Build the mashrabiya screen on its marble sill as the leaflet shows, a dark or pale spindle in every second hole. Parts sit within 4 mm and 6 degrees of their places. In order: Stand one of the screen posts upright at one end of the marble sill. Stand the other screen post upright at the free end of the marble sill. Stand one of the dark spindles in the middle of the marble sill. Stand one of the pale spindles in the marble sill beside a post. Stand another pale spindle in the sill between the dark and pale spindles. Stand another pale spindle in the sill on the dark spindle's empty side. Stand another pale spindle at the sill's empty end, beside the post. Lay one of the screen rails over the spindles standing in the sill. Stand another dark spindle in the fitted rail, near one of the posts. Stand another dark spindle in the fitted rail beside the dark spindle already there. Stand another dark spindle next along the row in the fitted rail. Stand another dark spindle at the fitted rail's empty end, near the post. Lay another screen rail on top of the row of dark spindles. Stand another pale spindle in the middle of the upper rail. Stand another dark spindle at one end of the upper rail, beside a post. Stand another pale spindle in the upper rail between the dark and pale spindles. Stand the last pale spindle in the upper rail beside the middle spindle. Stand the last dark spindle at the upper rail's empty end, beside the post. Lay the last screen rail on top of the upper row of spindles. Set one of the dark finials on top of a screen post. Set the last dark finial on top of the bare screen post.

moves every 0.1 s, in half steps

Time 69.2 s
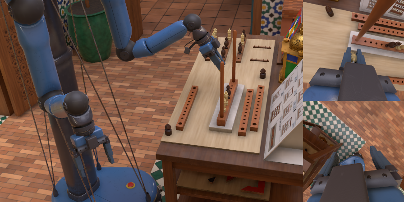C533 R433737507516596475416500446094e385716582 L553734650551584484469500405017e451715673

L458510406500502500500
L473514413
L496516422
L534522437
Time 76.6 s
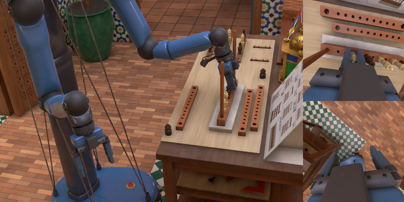C533 R433737507516596475416500446094e385716582 L562744625526596491469500405017e476709660

L502520498
hold
hold
hold
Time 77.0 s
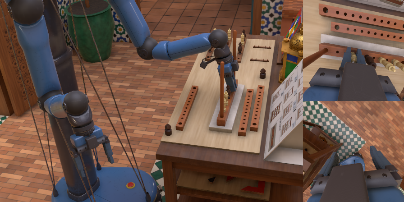C533 R433737508516596475416500446094e385716582 L562745625526596492469500405017e476709660

L502498500
L502492500
L502484500
L500480500
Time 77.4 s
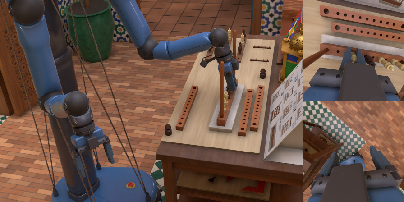C533 R434737507516596475416500446094e385716582 L562743625526596491469500405017e476709660

L500486500
hold
hold
hold
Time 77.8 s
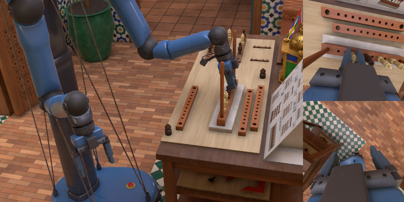C533 R433737507516596475416500446094e385716582 L562742625526596491469500405017e476709660

L498498500497500491500
L496498499495500483500
L496502501495500483500
L498506502496500487500
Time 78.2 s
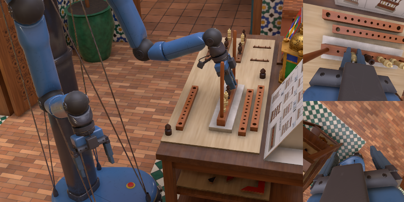C533 R433737507516596475416500446094e385716582 L561742625536593488469500405017e471711662

L498512502
L500516500498500498500
L502512500
hold
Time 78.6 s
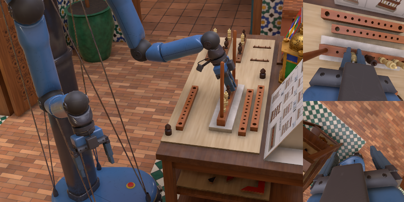C533 R434737507516596475416500446094e385716582 L561745625537592487469500405017e469712663

L500500500
hold
L500500500500500500512
hold
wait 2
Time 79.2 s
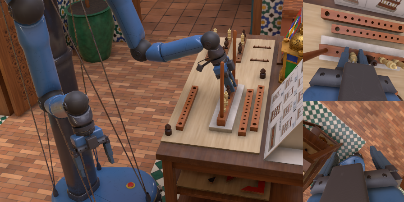C533 R433737507516596475416500446094e385716582 L561745625538592487469500405029e469712663

L498498502
L485490504
L468480511
L446466524
